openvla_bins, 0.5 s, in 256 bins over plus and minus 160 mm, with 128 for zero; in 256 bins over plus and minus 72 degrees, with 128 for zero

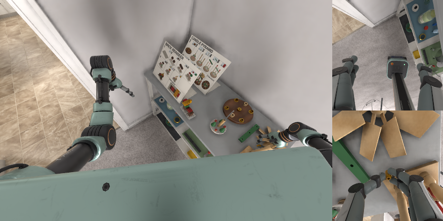R 601 220 758, -17 52 84, 24 85 -47, 4, tips 0 -12 145, 12 8 146, -12 10 147. L -280 -88 723, 0 50 87, 99 -9 5, 126, tips 0 75 145, 12 -74 147, -12 -74 147. Base. Camera 817, 0 -49 -87

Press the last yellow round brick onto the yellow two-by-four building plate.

87 64 135 128 126 126 0 128 128 128 128 128 128 128 128 128 128 128 128 128 128 128 255 128 128 128 128 128 128 128 128 128 128 128 128
